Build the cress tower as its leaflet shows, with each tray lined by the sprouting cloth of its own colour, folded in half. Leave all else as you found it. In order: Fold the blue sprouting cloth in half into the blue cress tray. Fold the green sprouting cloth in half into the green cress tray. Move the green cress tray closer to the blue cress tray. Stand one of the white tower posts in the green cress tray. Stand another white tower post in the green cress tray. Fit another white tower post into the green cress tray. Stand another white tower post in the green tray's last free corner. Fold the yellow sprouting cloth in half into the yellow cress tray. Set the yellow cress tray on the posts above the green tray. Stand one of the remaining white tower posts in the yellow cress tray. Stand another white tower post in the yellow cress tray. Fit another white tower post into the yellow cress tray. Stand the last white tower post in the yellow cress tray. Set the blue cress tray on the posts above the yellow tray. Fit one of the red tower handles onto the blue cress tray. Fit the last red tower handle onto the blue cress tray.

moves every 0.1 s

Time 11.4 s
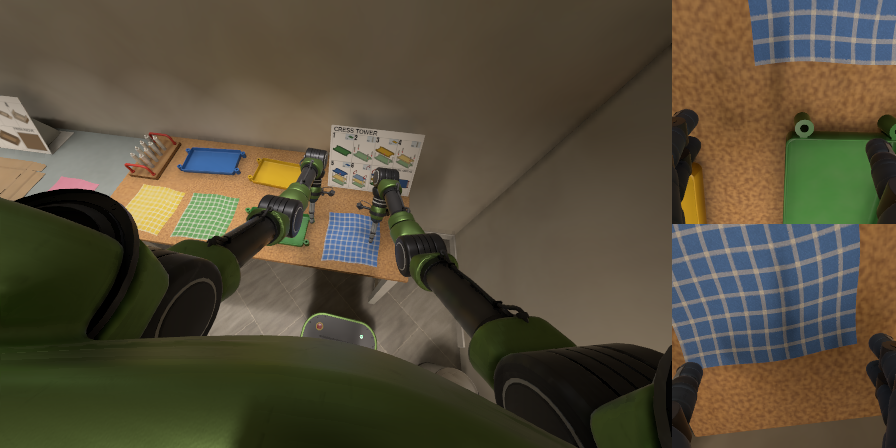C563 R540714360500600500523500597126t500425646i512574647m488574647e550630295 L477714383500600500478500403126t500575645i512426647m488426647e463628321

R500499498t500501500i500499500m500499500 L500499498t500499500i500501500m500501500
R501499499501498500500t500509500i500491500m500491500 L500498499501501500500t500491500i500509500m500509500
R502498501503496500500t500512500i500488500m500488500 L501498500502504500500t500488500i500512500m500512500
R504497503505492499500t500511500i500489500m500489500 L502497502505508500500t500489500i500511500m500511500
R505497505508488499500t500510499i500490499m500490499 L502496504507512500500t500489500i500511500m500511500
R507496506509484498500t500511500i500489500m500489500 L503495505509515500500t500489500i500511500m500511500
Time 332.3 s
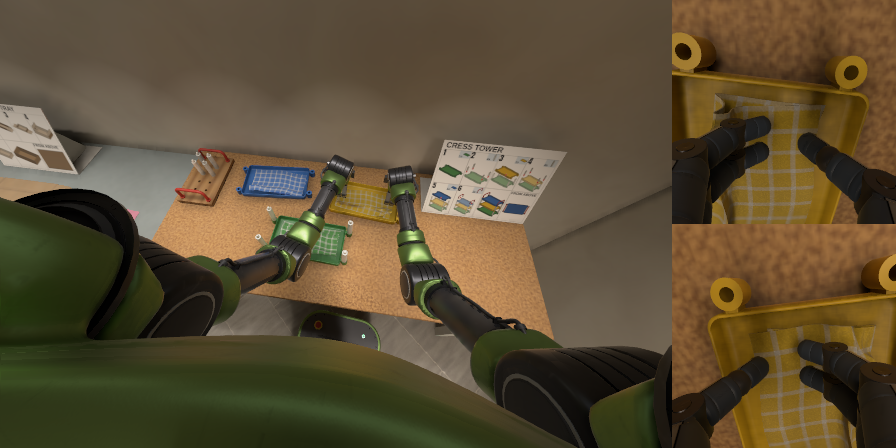C562 R560700389501600502474502404023t500479646i512519647m488519647e558640284 L511700398501600502520498598021t500520645i512481646m488481646e471642300

R499512497 L499512497
R499510494 L498510494
R498507493 L498507492
R498504492 L499505492
R498502493 L499502493
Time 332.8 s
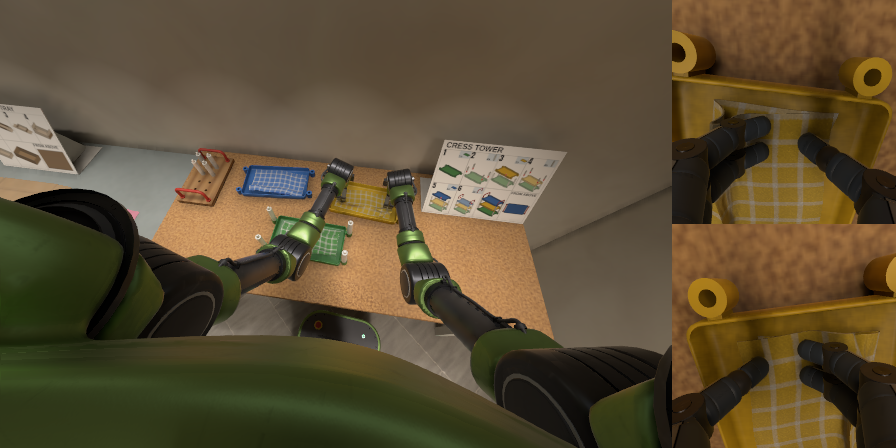C562 R560704387500600500474500403023t500479646i512519647m488519647e558641283 L510704396500600500520500598021t500520645i512481646m488481646e471642300

R499501493 L499501494
R498500492 L498499493
R498499489 L498499491
R497499487 L498499490
R497499487 L498500489
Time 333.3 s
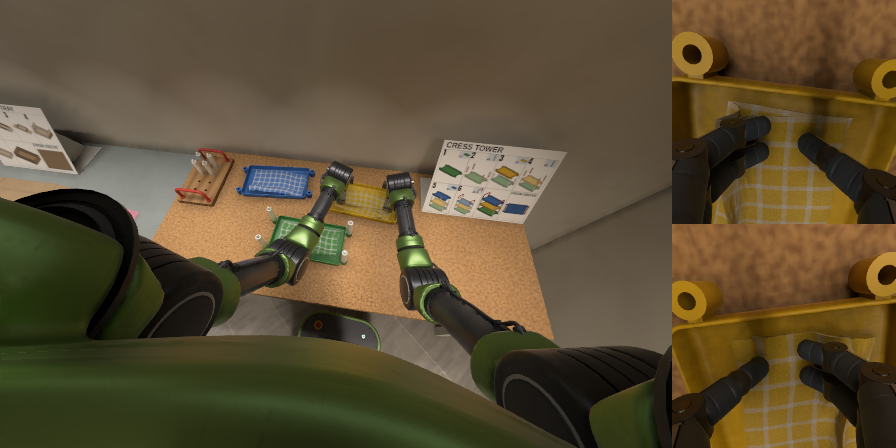C562 R559704384500600500474500403023t500479646i512519647m488519647e558643280 L509704394500600500520500598021t500520645i512481646m488481646e470644297

R497499487 L498499489
R497499487 L497499489
R497500487 L497500489
R497500487 L497500489
R497500487 L498499489
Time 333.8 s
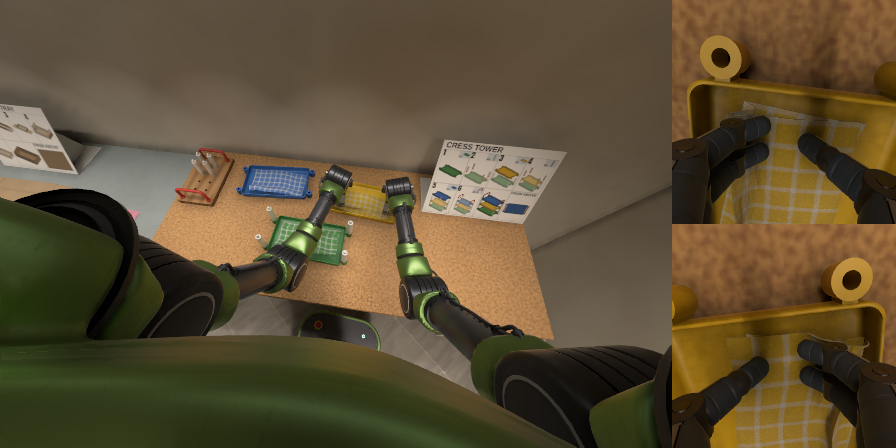C562 R558704379501600500474500403023t500479646i512519647m488519647e558645275 L509704390500600500520500598021t500520645i512481646m488481646e468646294

R497500487 L497499489
R497499489 L498499491
R498499491 L498499493
R498497494 L499497495
R499494495 L499494495
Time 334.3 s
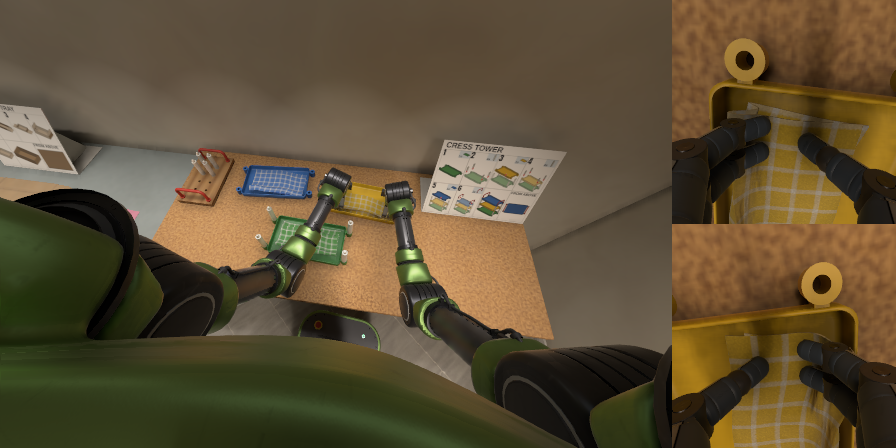C562 R557704375501600500474500403022t500479646i512519647m488519647e558647271 L508704387500600500520500598021t500520645i512481646m488481646e467647291

R499490495 L499490495
R499486494 L498487494
R499484494 L498485494
R498484494 L498483494
R499484495 L499483495
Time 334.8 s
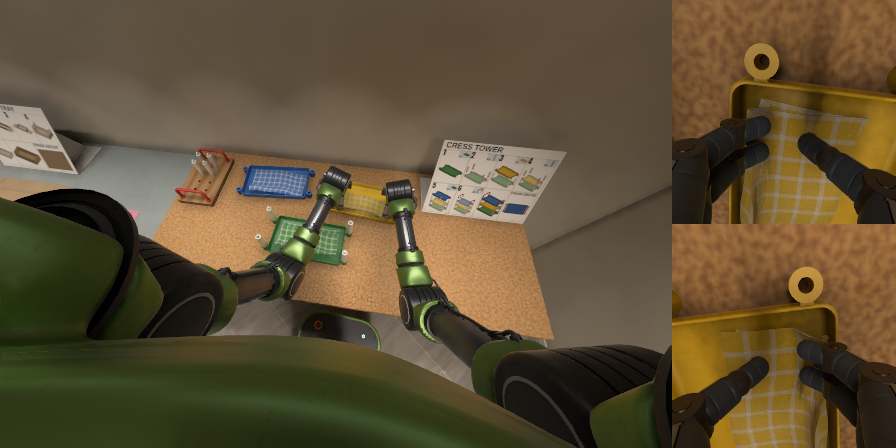C562 R557700374500600500474500403022t500479646i512519647m488519647e558647270 L507700385500600500520500598021t500520645i512481646m488481646e467648289

R499484496 L499484496
R499486496 L499486497
R499488497 L499488497
hold
R500495499
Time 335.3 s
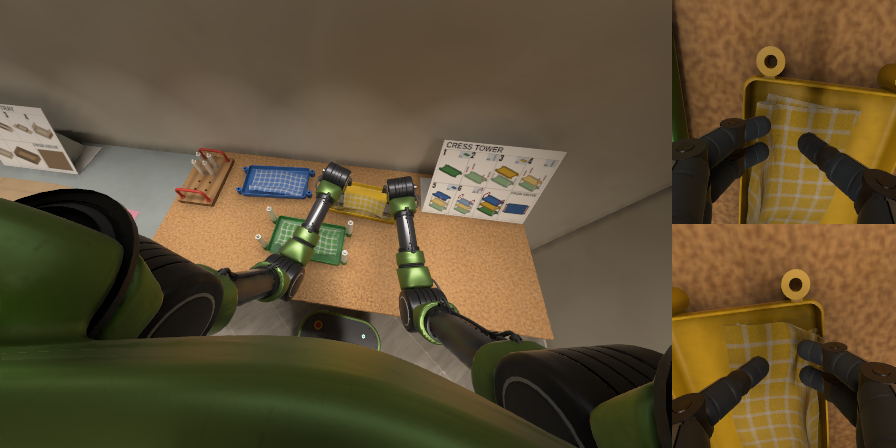C562 R557694372500600500474500403022t500479646i512519647m488519647e558648269 L507694384500600500520500598021t500520645i512481646m488481646e466648289

hold
L500499499
hold
hold
R500500500499500500500 L501500502499500500500
R499501501498500501500 L503501505498499500500
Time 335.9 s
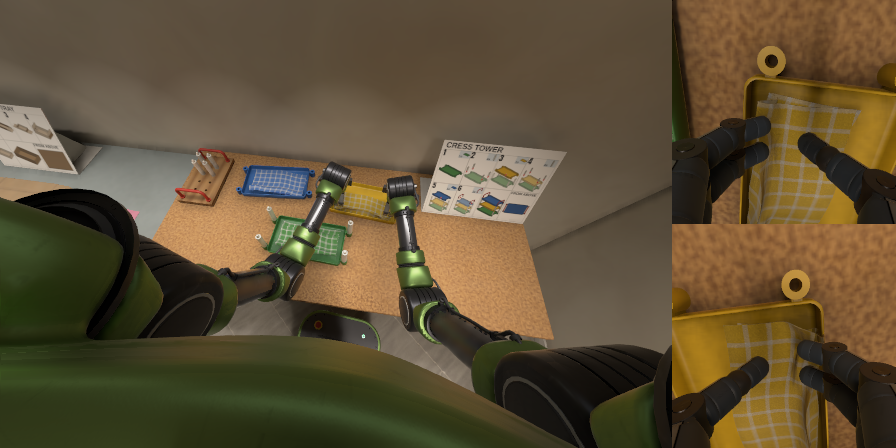C562 R557694372500600500474500403022t500479646i512519647m488519647e558648269 L507694384500600500520500598021t500520645i512481646m488481646e467648289

R499503503497501501500 L505503509497498501500
R499505504496501501500 L507504513496497501500
R499507505494501501500 L508506515495497502500
R499508505493501501500 L509507515494496502500
R499508505493501502500 L508508513493496502500
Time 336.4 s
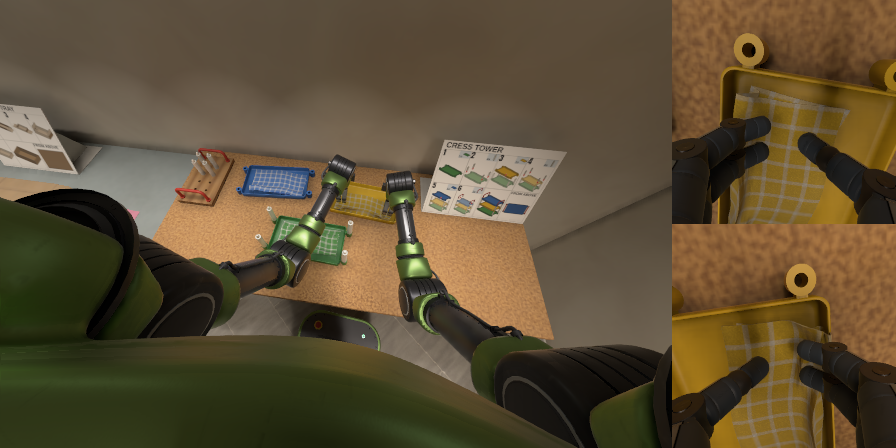C562 R556697374499600492473492404022t500479646i512519647m488519647e558645274 L510696390498600493516507598021t500520645i512481646m488481646e470644297

R499509504494501502500 L506509511493496502500
R500509504495501502500 L504509508494497501500
R500510503496500501500 L502510505496498501500
R500510502497500501500 L501510503
R500511501498500500500 L500511502498500501500
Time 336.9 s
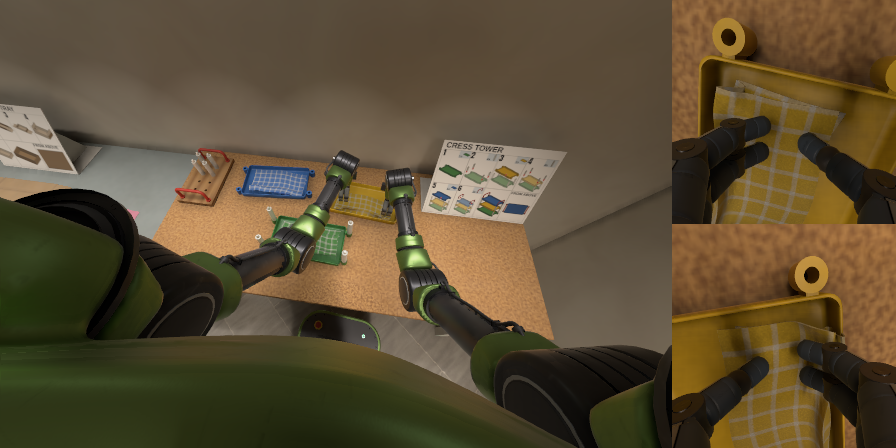C562 R556701376497599486472485405022t500479646i512519647m488519647e558643280 L511701392497599486512515598021t500520645i512481646m488481646e474639304

R500509501499500500500 L500509501
R500508500 L500508500
R500507500 L500507499
R500505499 L500505499
R500503499 L500503499
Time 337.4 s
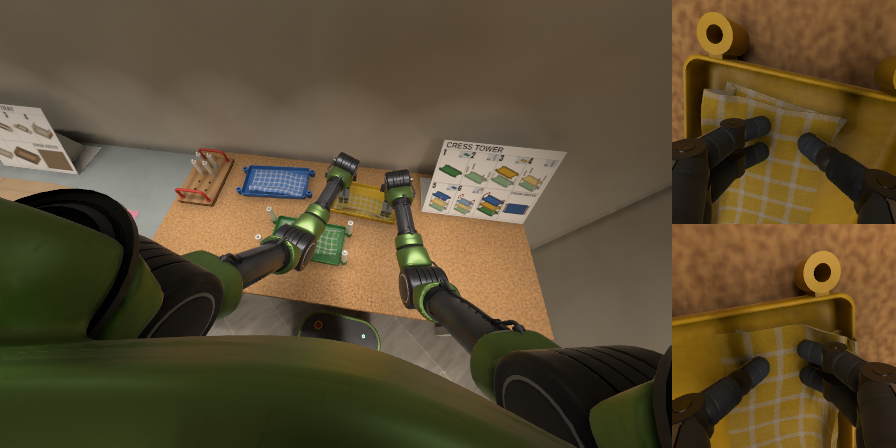C562 R556704376497599485472485405022t500480645i512519647m488519647e558642281 L512704393496599485513516598021t500519645i512481646m488481646e475638306

R500502498 L500502499
hold
R500502499 Lt500501501
Lt500502501
R500502500 L500501499
R500502501 L500501500t500503501
R500502502t500498501 L500501501
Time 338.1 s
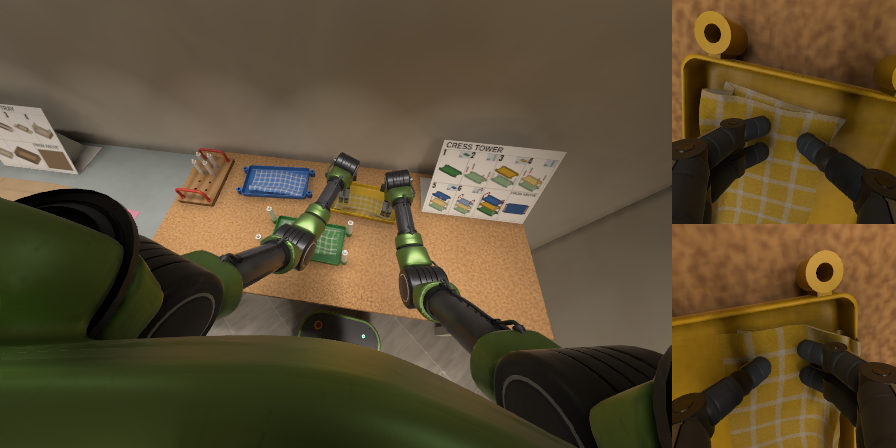C562 R556704377497599485472485405020t500481645i512519647m488519647e558642282 L512704394496599485513515598020t500519645i512481646m488481646e475638307

R501502504 L500501502
R501501505t500496501 L500501502t500504501
R501501506 L500501503
R501501506t500495502 L500501503
R501501506t500495502 L500501503
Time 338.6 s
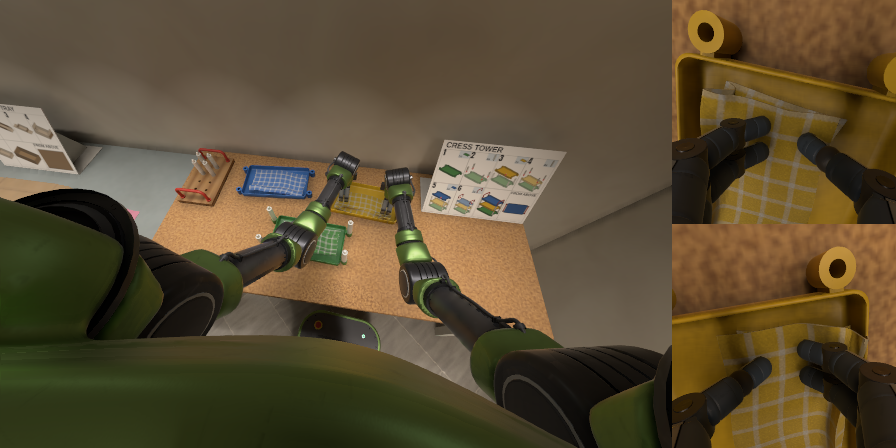C562 R557704379497599485472485405020t500482645i512519647m488519647e558640284 L512704395496599485513516598021t500519645i512481646m488481646e475637308

R501501506 L500502503t500504501
R501502506t500494502 L500502503t500504502
R502502506 L500502503
R502502506 L500501503t500505502
R502502506t500494501 L500502503
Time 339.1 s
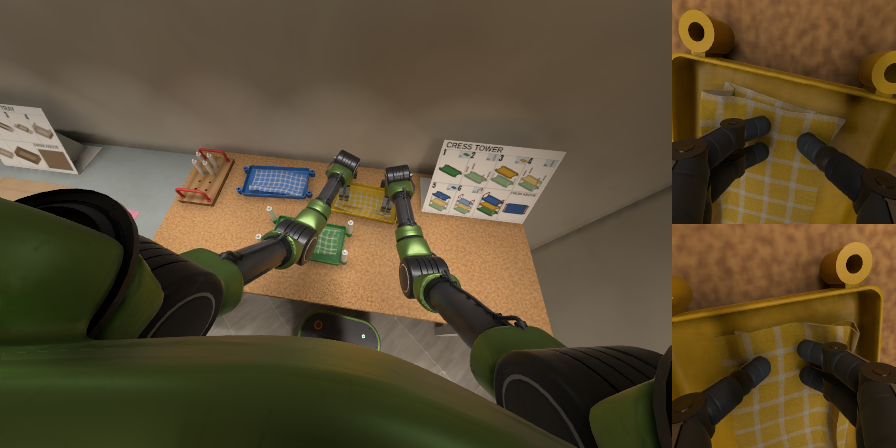C562 R547703379497599485472485405021t500481645i512519647m488519647e547638284 L502703394496599485513515598021t500519645i512481646m488481646e465635307

R501502506 L500502503
R501502507 L500502502
R501502506 L500502502t500505501
R501502506 L500502502
R502502505 L501502502
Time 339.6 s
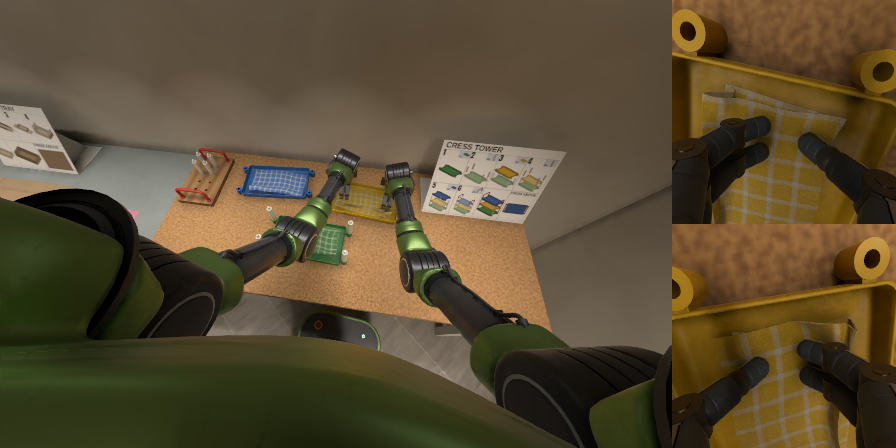C562 R557704385497599485472485405022t500480645i512519647m488519647e558636291 L512704398496599485513515598022t500520646i512481646m488481646e476635311

R502502505 L501502502t500505501
L500502502
R501502502 L500502501
hold
hold
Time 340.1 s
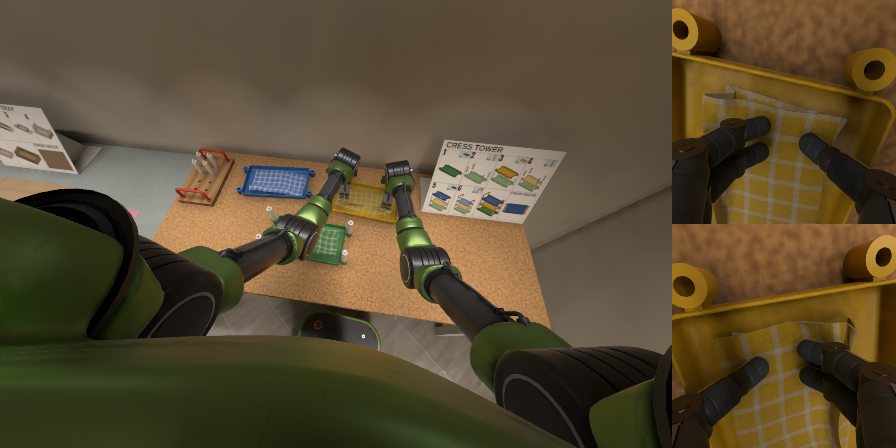C562 R558704387497599485472485405022t500479645i512519647m488519647e558635292 L513704399497599485513515598022t500521645i512481646m488481646e477634312

Rt500496502
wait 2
R499503497504500499500t500486501i500509500m500508500 L499503497505500499500t500514501i500491500m500491500
R499503495508500498500t500480501i500512500m500512500 L499503494509500498500t500520500i500487500m500487500
R499503494509500498500t500479500 L499503492509500498500t500521500i500488500m500488500
R499503493t500482500 L499503492506500498500t500517500
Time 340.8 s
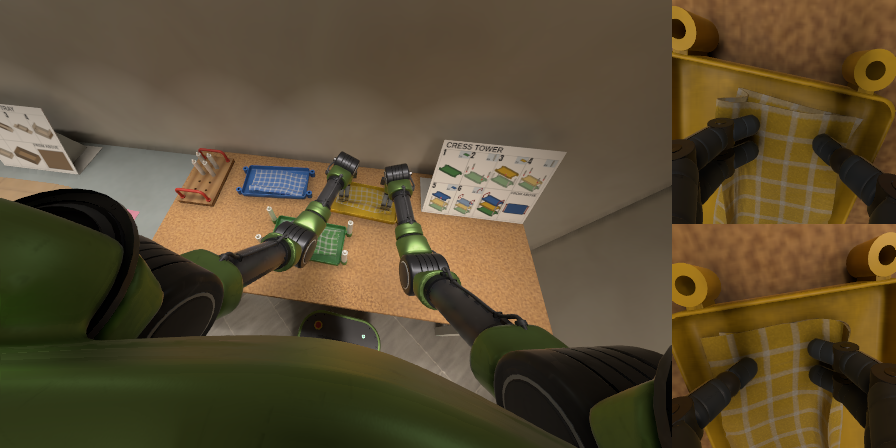C562 R557704386498600492472492404044t500467646i512528647m488529647e558638288 L512704398498600492513508599047t500535645i512471647m488471647e475638307

R499503495 L499502494t500511500
R499503496501500500500t500494500 L499502496t500504500i500501500m500501500
R499502495t500506499i500493498m500494499 L499502496t500487499i500509499m500509499
R499502494t500520496i500485496m500486497 L499501495500500500500t500473495i500518496m500518496
R498502494500500500500t500533491i500477493m500478493 L499501494t500462489i500525492m500525492
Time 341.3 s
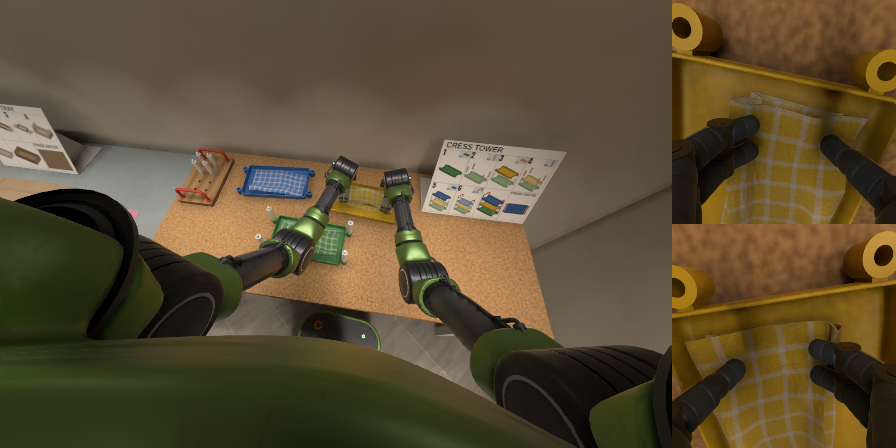C562 R557704385499600496472495404043t500464645i512525645m488525646e557640284 L512704397499600495513505599039t500532644i512476646m488476645e474640304

R498501494t500530490i500479493m500479493 L499501494501500500500t500472491i500521494m500520494
Rt500516496i500487497m500487497 Lt500514504i500484503m500484503
Rt500501502i500496501m500496501 Li500477506m500477506
Rt500493506i500502504m500502504 L500498498
Rt500492505 Lt500511502
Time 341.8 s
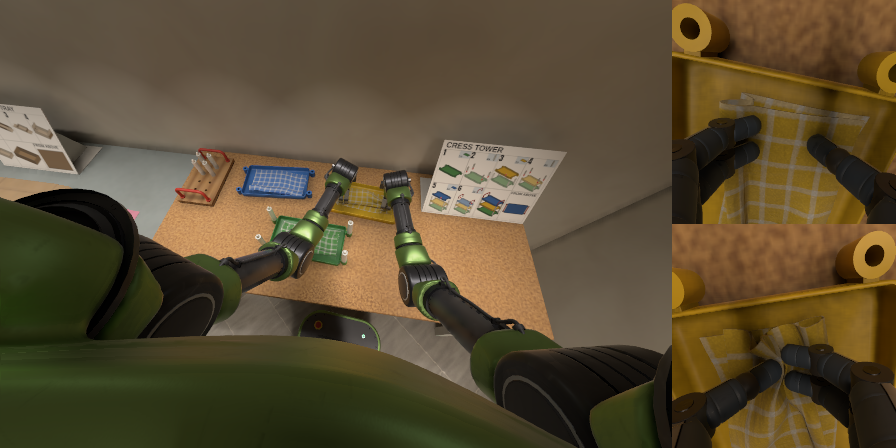C562 R557705383499600495472495404002t500488640i512507642m488508642e557641283 L512705395499600496513504599040t500529644i512472646m488471646e473641302

Rt500494504i500502503m500503503 Lt500506501
Rt500496502i500502502 Lt500505501i500497500
Rt500497502 Lt500505501
Ri500501501m500501501
Rt500498501
Rm500501501 Li500500501
Li500501500
Rt500498501 Lt500501501
Rt500491501i500506501m500505501
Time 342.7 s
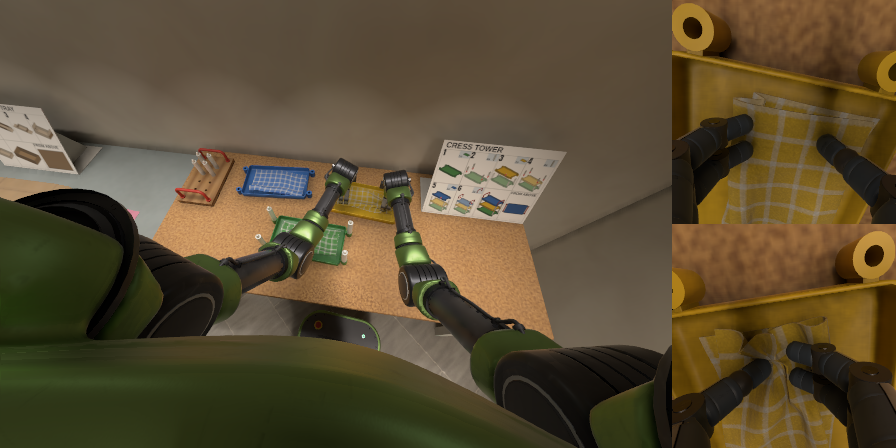C562 R557705384499600495472495404012t500481645i512510646m488511646e557641283 L512704395499600496513504599049t500535646i512468647m488468646e473641302

Rt500488501i500514501m500515501
Ri500514501 Lt500501500
Ri500515500m500515500
Ri500512500m500512500
Lt500501500
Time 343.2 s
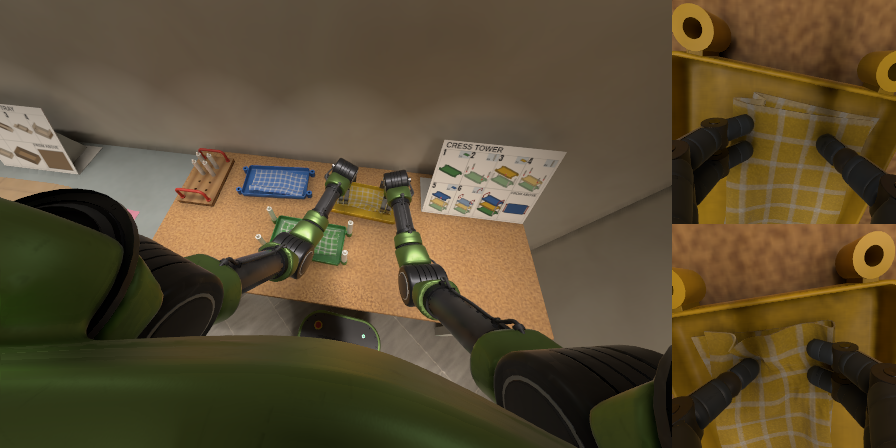C562 R557704384499600496472495404039t500472645i512528647m488527646e557641283 L512704395499600496513504599049t500534646i512468646m488468646e473641302

Lt500499500
hold
hold
hold
Ri500517500m500517500
Ri500519500m500519500
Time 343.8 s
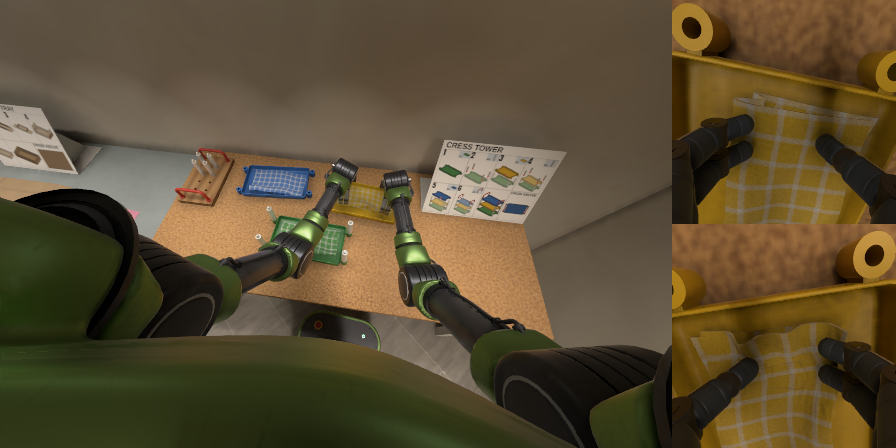C562 R557704384499600496472496404051t500471645i512539647m488539647e557641283 L512704395499600496513504599049t500534646i512468646m488468646e473641302

hold
hold
hold
Lt500499500
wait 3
R500498499 L499498499
R500495499 L499495499
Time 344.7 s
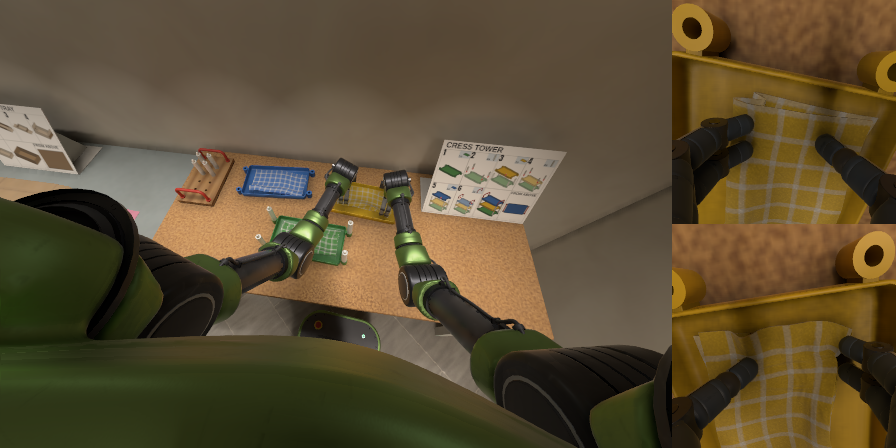C562 R557704383499600496472495404063t500470645i512551647m488551646e557641283 L512704395499600496513504599048t500533646i512468646m488468646e473641302

R500490499 L499490499t500499500
R500486499 L500485499
R500483499501500499500 L500482498
R501483499 L499482496501501500500
R501483501502499499500 L497483494502502499500
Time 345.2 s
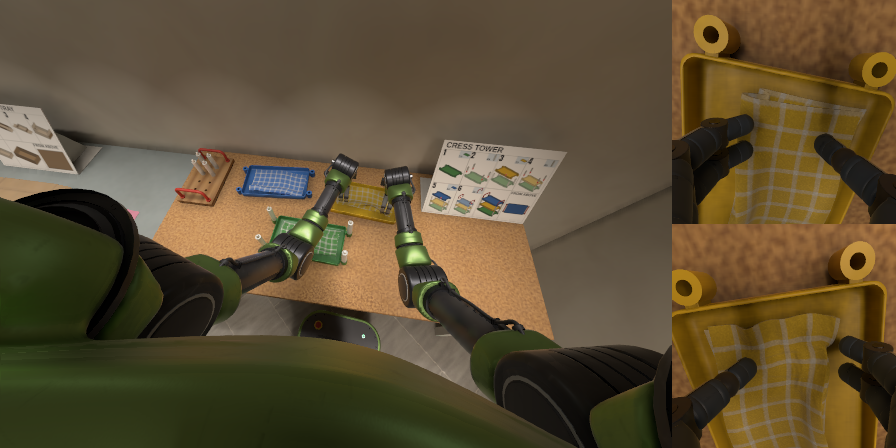C562 R557700383500600496472496404064t500470645i512551647m488551646e557641282 L512699395499600496513504599048t500533646i512468646m488468646e473641301

R502483503502499500500 L496484492502503499500
R503483504503499500500 L495484490502503499500
R504484505 L494485489502503499500
R504486505502499499500 L494487489502502500500
R503489504502499499500 L495490490
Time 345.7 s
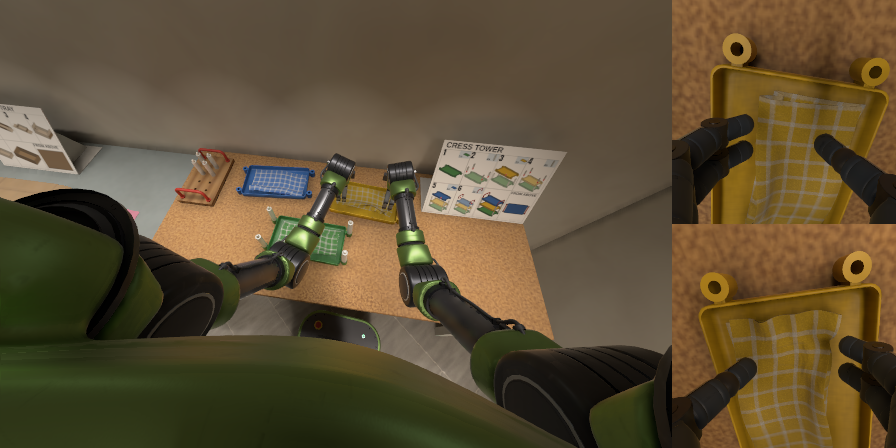C562 R558693386500600499473499404064t500470645i512551647m488551646e558641282 L510693391500600500517500599048t500533646i512468646m488468646e470644296

R502493502 L497494494501501500500
L498497496
hold
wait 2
R501499502t500504500i500496500m500495500 L499499497t500496500i500504500m500504500
R502499505499500500500t500511500i500488500m500488500 L498500494499500500500t500488500i500512500m500512500
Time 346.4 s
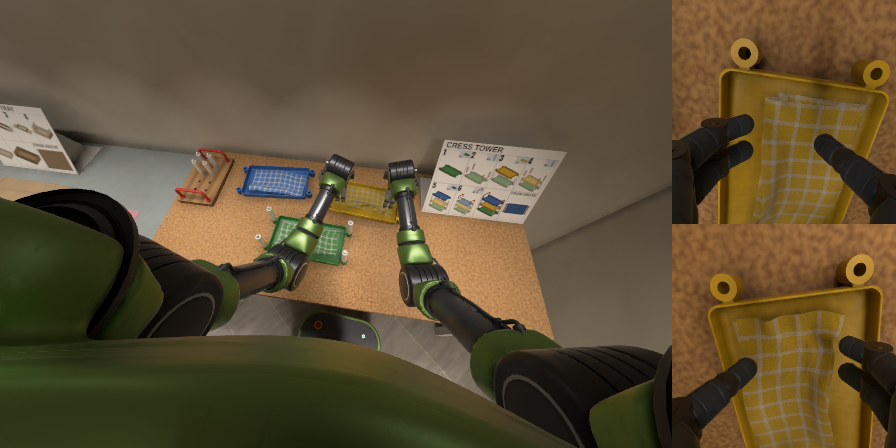C562 R559692386501600500474500403063t500470645i512550647m488550646e558641282 L509692390500600500518500598046t500532646i512469646m488469646e469645294

R503500510498500501500m500488500 L497500489498501500500t500488500
R504500513497500501500t500505500i500488500m500488500 L496500486497501501500t500497499i500502500m500502500
R505501515497500501500t500503500i500488500m500488500 L495501483497501501500t500486495i500510497m500510497
R505501517497499501500i500488500m500488500 L494501482497501501500t500497499i500502499m500502499
R505502517497499501500i500488500m500488500 L494502482497501501500t500486496i500511497m500511497
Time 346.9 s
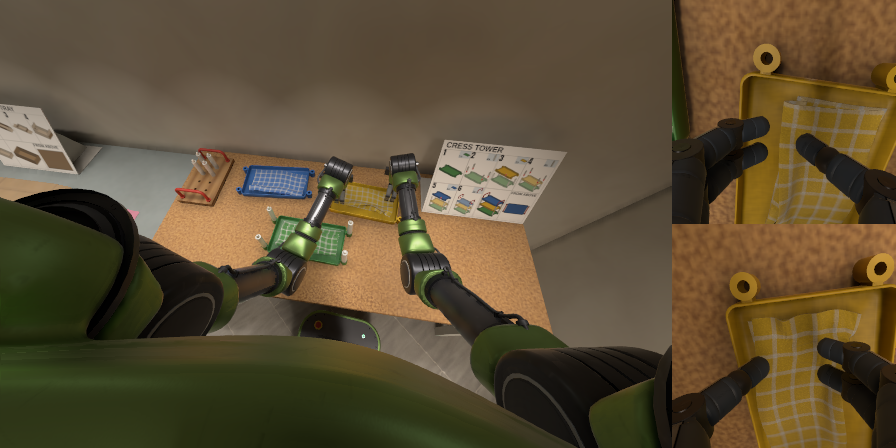C562 R560692391500600497474497404037t500480646i512534647m488534647e558636290 L508692385500600497519503598021t500518643i512480645m488480645e468647291

R505502516497499501500i500487500m500488500 L494502483496501501500t500503503i500500502m500500502
R505502514497499501500t500503499i500498499m500498500 L495503484496501501500t500496499i500504500m500504500
R505503513497499501500t500513495i500491497m500492498 L496503486496502501500t500506503i500497502m500497502
R504503512497500501500t500499500i500495500m500495500 L497504488496502500500
R504504511497500500500t500507497i500491498m500492498 L497505489496501500500
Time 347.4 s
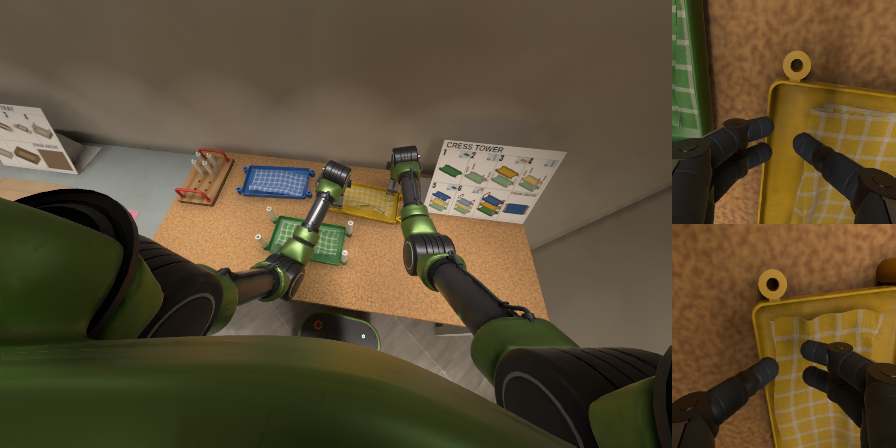C562 R562694398498600491476491403015t500488643i512520645m488520646e560629299 L506694379498600491521509597017t500517645i512483646m488483646e466648289

R504506510497499500500t500493502i500500501m500499501 L497507490496501499500
R503508508496499499500t500495502i500500501m500500501 L498508491497501499500t500501500
R503509507497499499500 L498509492497501499500
R502509505497499499500 L499510493497501499500
R502507503498499499500 L499508495
